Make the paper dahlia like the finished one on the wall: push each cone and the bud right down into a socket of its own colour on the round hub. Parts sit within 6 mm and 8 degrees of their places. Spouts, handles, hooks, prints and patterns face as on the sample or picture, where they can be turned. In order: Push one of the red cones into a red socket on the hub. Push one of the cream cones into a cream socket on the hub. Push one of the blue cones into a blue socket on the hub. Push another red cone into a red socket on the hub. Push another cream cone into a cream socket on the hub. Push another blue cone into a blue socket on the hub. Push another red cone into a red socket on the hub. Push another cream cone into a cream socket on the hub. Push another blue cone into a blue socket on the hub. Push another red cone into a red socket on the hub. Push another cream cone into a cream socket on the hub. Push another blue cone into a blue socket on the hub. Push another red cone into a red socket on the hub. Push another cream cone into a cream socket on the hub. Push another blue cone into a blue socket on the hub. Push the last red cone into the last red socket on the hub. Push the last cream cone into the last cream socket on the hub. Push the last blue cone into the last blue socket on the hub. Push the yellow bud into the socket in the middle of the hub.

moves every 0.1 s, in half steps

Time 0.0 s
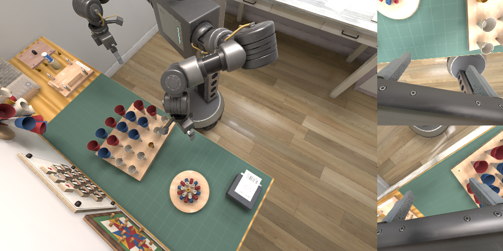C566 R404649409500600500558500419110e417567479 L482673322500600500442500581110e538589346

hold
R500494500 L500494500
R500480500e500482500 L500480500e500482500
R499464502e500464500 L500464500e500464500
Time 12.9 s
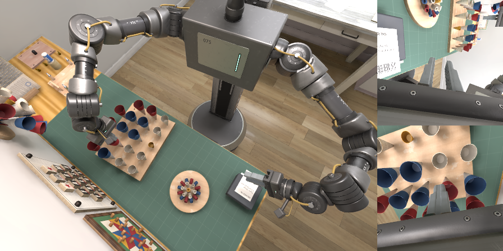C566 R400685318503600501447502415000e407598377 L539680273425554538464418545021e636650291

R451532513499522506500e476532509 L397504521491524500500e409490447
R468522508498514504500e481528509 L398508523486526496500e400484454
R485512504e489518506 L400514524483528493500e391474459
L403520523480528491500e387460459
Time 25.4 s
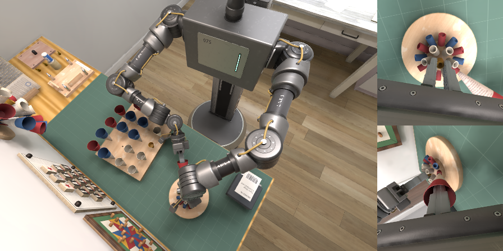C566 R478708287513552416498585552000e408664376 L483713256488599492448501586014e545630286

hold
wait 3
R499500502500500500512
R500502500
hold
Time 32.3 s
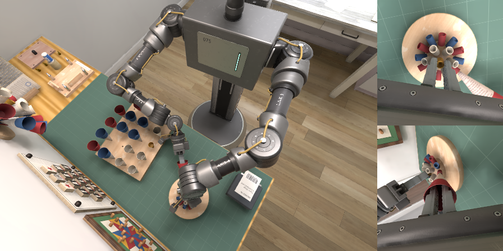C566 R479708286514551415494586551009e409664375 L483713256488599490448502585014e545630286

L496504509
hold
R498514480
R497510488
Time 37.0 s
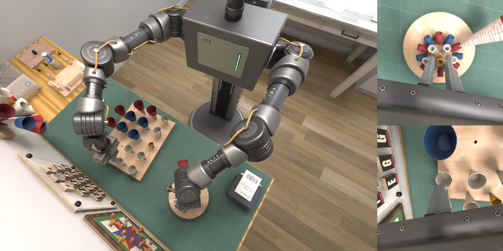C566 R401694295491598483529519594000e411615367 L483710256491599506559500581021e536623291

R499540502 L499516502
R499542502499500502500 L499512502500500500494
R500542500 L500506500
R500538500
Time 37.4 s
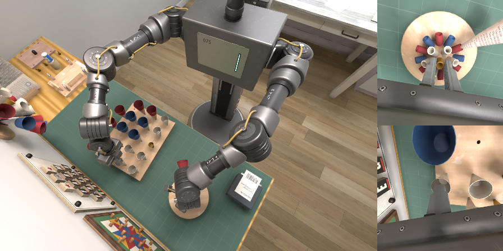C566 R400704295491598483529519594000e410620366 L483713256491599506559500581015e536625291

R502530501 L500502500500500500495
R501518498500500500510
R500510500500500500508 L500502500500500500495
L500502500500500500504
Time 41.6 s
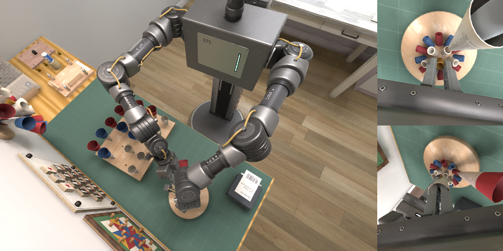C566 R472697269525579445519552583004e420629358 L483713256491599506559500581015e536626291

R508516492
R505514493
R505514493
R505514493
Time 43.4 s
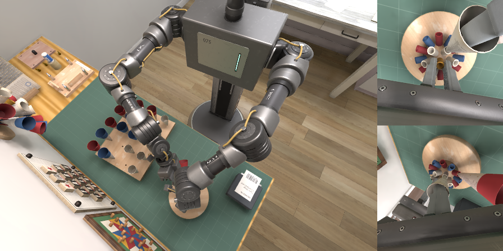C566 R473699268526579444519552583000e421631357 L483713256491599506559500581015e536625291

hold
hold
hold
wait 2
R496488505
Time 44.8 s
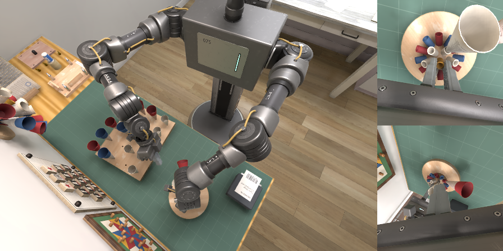C566 R453684290520587456516542589000e406615372 L483713256491599506559500581015e536626291

R420496583534498517500
R418500584536498518500
R419504585537500516500e498458519
R419508585535500515500e504450517
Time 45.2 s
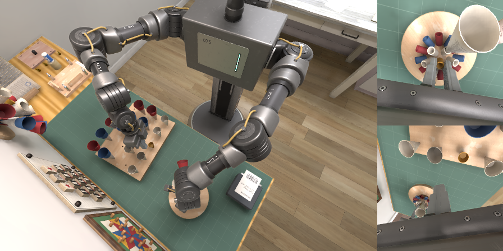C566 R436684308510597479511520597000e404607377 L483713256491599506559500581015e536626291

R420510583534498517500e508446517
R427516577527498514500e501464518
R438522567518500508500e488488523
R457524543509500504500
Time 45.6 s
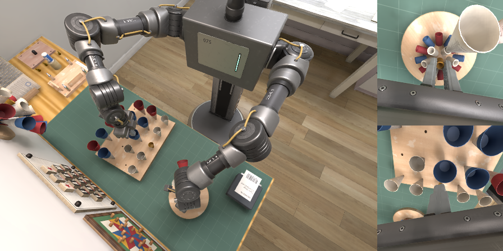C566 R420687325501600498509502600000e403599382 L483713256491599506559500581015e536626291

R480524520504500502500
hold
R500504500
hold
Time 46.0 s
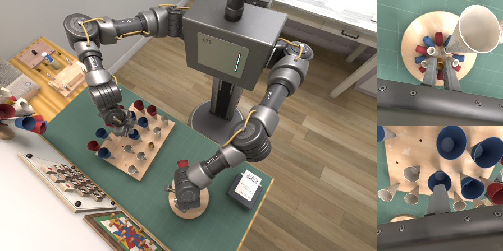C566 R418690328500600500509500600000e401601383 L483713256492599506559500581015e536625291

hold
R500506500 L500496500500498500500
R500514500 L500490500500494500500
R500528500 L500488500500484500500
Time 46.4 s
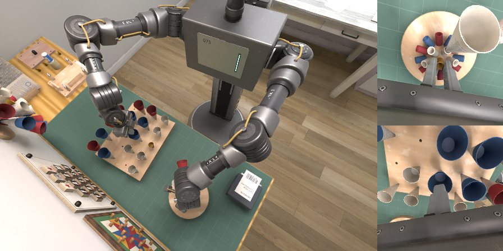C566 R417693327500600500509500600000e401602383 L483712256491599506556500583015e536625291

R501536503500502500500 L499490502500476500500
R501542503 L499494502500470500500
R499540502 L500496500500466500500
R500532500 L500496500500464500500
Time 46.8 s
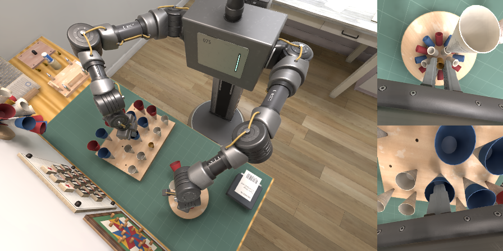C566 R417701328500600500510500599000e400608382 L482712256491600503534500594015e537626290

R502522501500500500512 L500496500500464500500
R501512503 L501496503500466500500
R499504502 L501496503500466500500
L501496503500470500500
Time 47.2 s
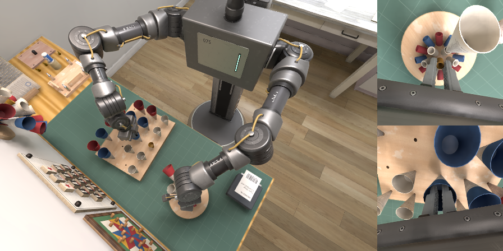C566 R417704328500600500510500599009e400610381 L482712257490600501509500600015e539627289

L500498500499476502500
L500504500502484501500
R502498501 L500510500502492501500
R502488501
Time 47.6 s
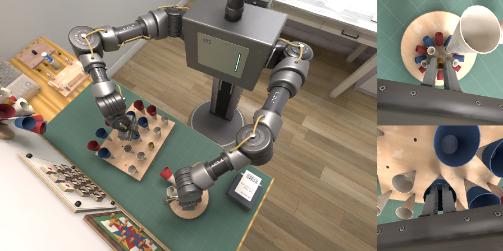C566 R418703328500600500510500599009e400610381 L482713256489599500498500600015e539628289

R501470498
R506446496498504499500e507460509
R516430494496510498500
R531430489489524495500
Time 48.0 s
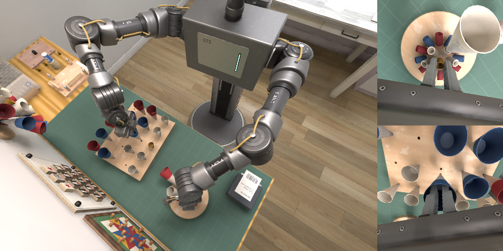C566 R420691327501600497516503599010e401603383 L482713256489599500498500600015e540628289

R541442485482538492500
R542458488479544489500
R540472489478546486500
R542482488478548481500
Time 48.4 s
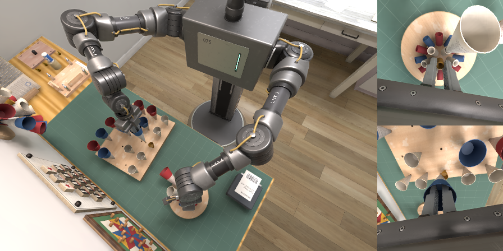C566 R429682324506598480549515586010e397601389 L482713256489599500498500600015e540629289

R542488488478548480500
R541492485479546478500
R543494486480546476500e487518516
R544500484482544472500e488520512
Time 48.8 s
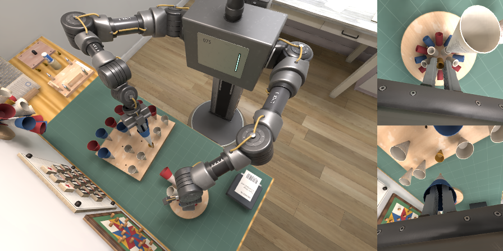C566 R439681321511592462578516561010e393605394 L482713256489599500498500600015e540629289

R545504482482544470500
R543508482482544470500
R543512482483542469500
R544516480484538467500
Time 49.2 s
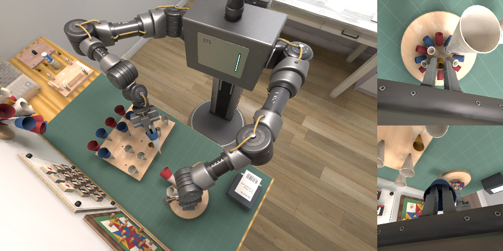C566 R448683317517582446595502531010e391612394 L482713256489599500498500600015e540629289

R545520478483538464500
R543524477484538462500
R543526477484536461500
R542530475485534459500
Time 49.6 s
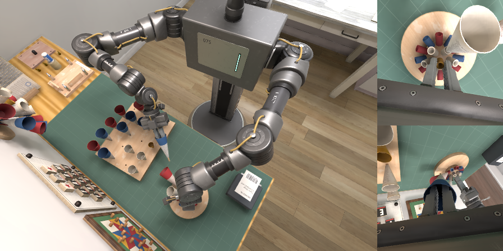C566 R458688312521569431597475505010e390625392 L482713256489599500498500600015e540629289

R541534472485530459500e501588498
R544540465486528457500e508600497
R548546455485526459500e518612493
R543550442489518471500e528598480
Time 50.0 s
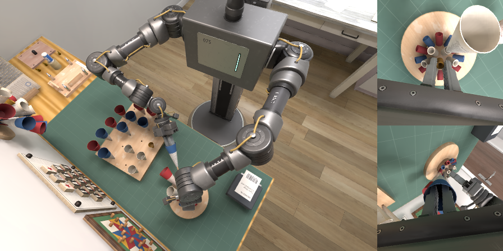C566 R468698303524555420584447489010e392646390 L482713256489599500498500600015e540628289

R534548436494510484500
R522534449
R513520466
R505510485
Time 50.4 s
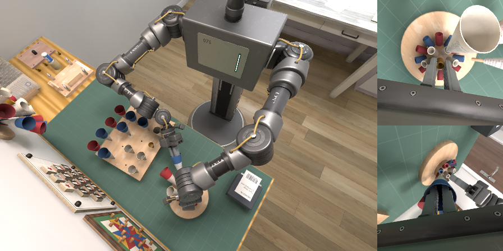C566 R472704294525553419581443488010e398657384 L482713256489599500498500600015e540629289

R502504494
hold
hold
R502500496499500497500
R504504491
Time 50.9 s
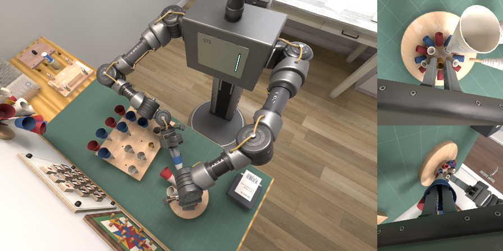C566 R472704293525552418581442488010e399658384 L482713256489599500498500600015e540629289

R506508487501502498500
R505508485501502498500
R505508485
R505510485
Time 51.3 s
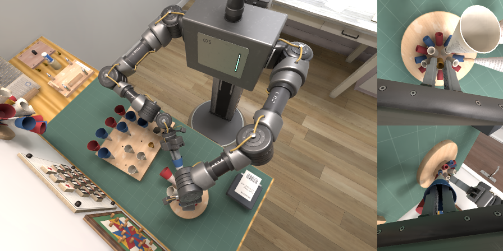C566 R473706290525552418580442487010e401659382 L482713256489599500498500600015e540629289

R505510483
R505510483
R505510483
R505508485
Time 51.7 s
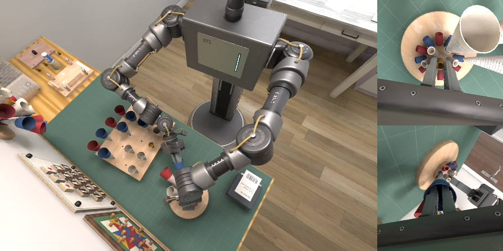C566 R474708287525552418580441487010e403661380 L482713256489599500498500600015e540629289

R504506486
R504504486
R504506482 L499506502
R506508476
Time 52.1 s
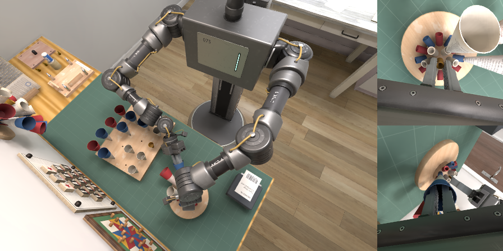C566 R474708286525552418580441487010e404661379 L482713256490599499498501600015e540629289

R508510473
R506512470
R506514470
R507516468
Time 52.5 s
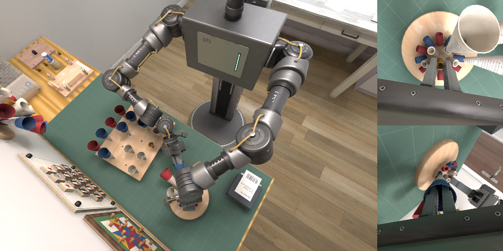C566 R475708285525552418580441487009e405661378 L483713255490599498497502600015e540629289

hold
hold
R504514482e508502492
R502510490e502496496
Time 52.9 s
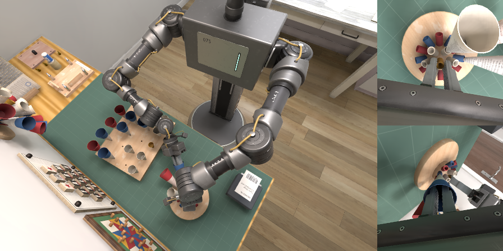C566 R475708285525552418580441488009e405661378 L483713255490599498497502600015e540629289

R501506498
R498502506500500500497
R499502508
R497500507 L496504509
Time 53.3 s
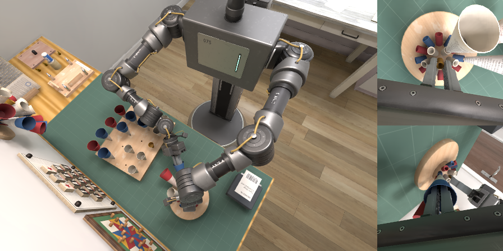C566 R475709285525551418580441488003e404661379 L483713255490599499498501600015e540628289

R496498505502500501497
L496504509
R500498500500500500500
R502500501
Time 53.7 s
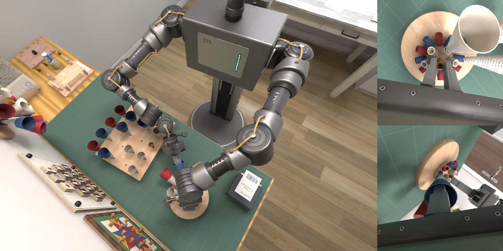C566 R474708286525552418580442487000e403660379 L483713256490599499498500600015e540628289

R502500501 L499504506
hold
hold
R497492512
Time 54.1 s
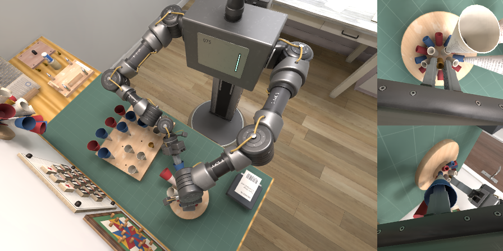C566 R474708286525552418580441487000e404661379 L483713256490599499498500600015e540628289

R492484529
R482470551
R477458568501498503500
R473454578507492514500e461428529
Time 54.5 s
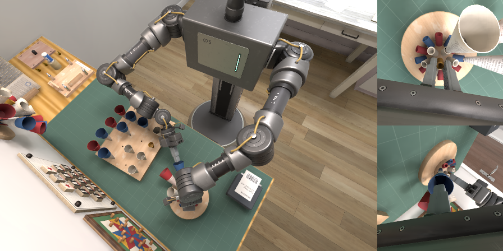C566 R471702296525552418581442487000e397657386 L483713256489599499498500600015e540628289

R472454579515484526500
R469460572519480532500
R468470563522478536500
R469474556523476536500
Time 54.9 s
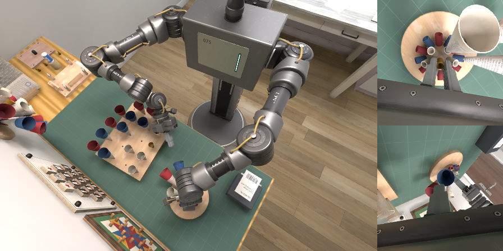C566 R465693312522566429593463494000e392634388 L483713256489599499498500600015e540628289

R467474555526472535500
R466478557527472534500
R465478559528470532500e510414507
R466480557527468529500
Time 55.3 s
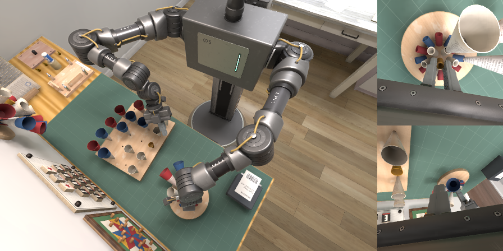C566 R458688324517583447599486510000e393615389 L483713256489599499498500600015e540628289

R465482559527468529500
R465486559527466527500
R465488559528464525500
R465492559528464521500
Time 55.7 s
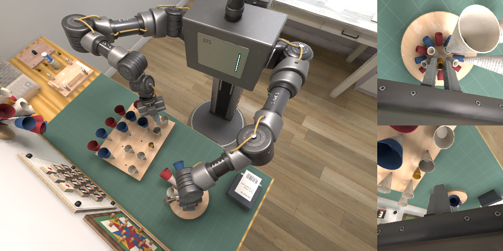C566 R451685336510594467594502534000e395605392 L483713256489599499498500600015e540628289

R465494561529464519500
R464498563530464517500
R463502565530464515500e510464507
R461512568528468512500e506464516
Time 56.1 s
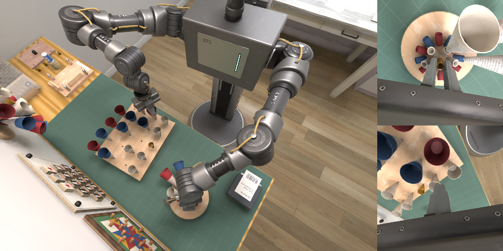C566 R443684350503599490581503559000e395598395 L483713256489599499498500600015e540628288

R462522566520474509500e495486522
R472528549511486505500
R485524524506494502500
R496516509 L498504506
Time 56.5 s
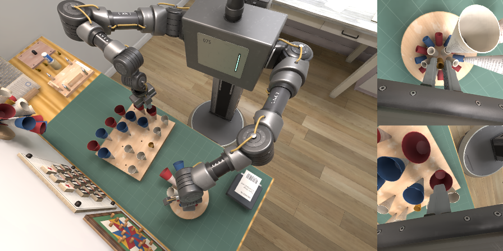C566 R437689360500600500573500569000e394598398 L483713256490599499498500600015e540629288

hold
R500500500
hold
hold
hold
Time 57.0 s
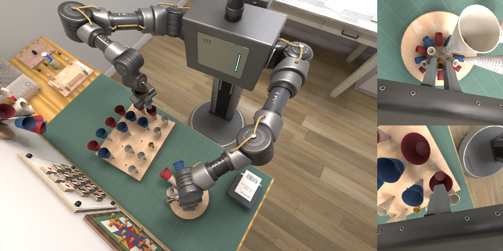C566 R437690361500600500573500569000e394599397 L483713256490599499498500600015e540629289

R502504501 L498496504500498500500
R504510502 L499490502500494500500
R502524501 L501488498500484500500
R502538501498502499500 L501490498499476502500
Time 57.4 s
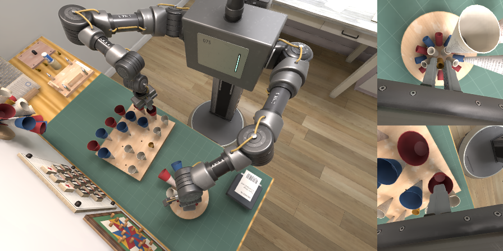C566 R437694360500600500573500569000e394601396 L482712256490599498489500599015e540628288

R502544501 L499494502499468502500e508496497
R502542501500500500500 L499496502500464500500
R499534502 L499496502500464500500
R499524502500500500512 L499498502500466500500
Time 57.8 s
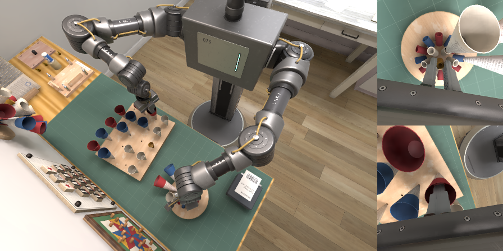C566 R437703361500600500573500568000e393608393 L482712256490599495463501593015e541629288

R500512500 L499496502500470500500
R502506501 L500498504502476501500
L501504503500486500500
L502510501500492500500
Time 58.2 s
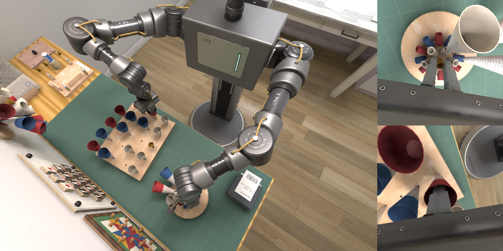C566 R437704360500600500573500568006e393609393 L482713256491599494449500586015e540630288

L499506502
R501498503
R499486502
R500470500
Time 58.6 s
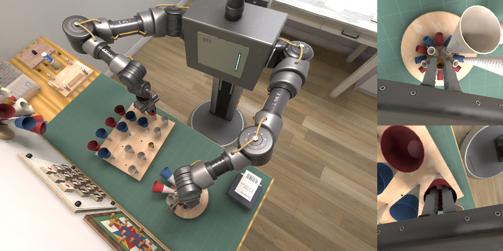C566 R437702361500600500573500568009e393608393 L482713256491599494448500586015e540630288

R501444498501498498500
R501424494496496498500e506442531
R504412482490490498500
R507412468483482495500
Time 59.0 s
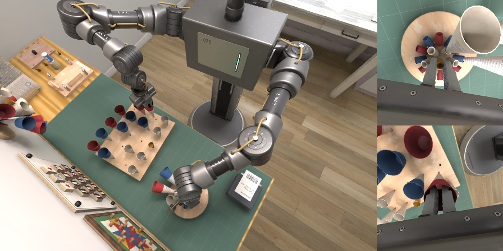C566 R438685358502600494569503572009e394597399 L482713256491599494448500586015e540631288

R509430458476474494500
R513450451471470496500
R517470446469468497500
R521482442468468499500
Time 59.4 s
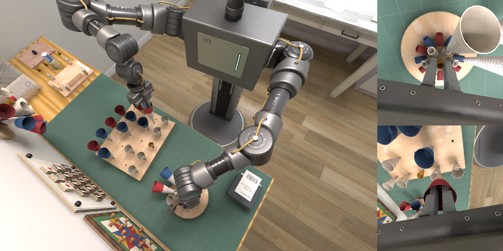C566 R441675347508596474551519584009e392595406 L482713256491599494448500586015e540631288

R526494441467470501500
R530502441467470501500e492526492
R532512442466470503500e493532486
R535520441465472506500
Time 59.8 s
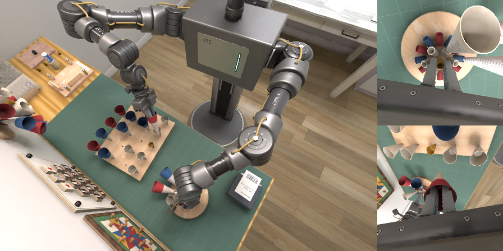C566 R448676334514587453530541586009e391600403 L482713256491599494448500586015e540631288

R538528442462472507500
R538532442464474508500
R540538443463474510500
R543542442463476510500
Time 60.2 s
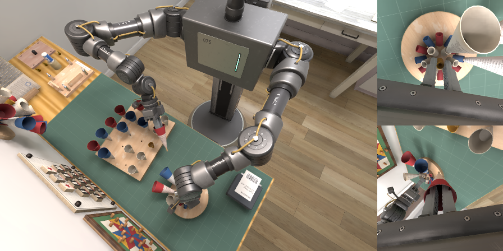C566 R457683321520573435510565576010e390614396 L482713256491599494448500586015e540631288

R543548442462476512500
R543554440461478514500e503620484
R543558436467484512500e512624481
R544558430474488510500e525618474
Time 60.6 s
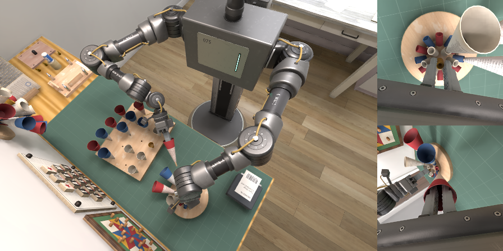C566 R466695307524557422493582557010e391638391 L482713256491599494448500586015e540631288

R540554428482492507500e534596467
R531546433e536564463
R521534448496500500500e529538469
R512522468498500499500
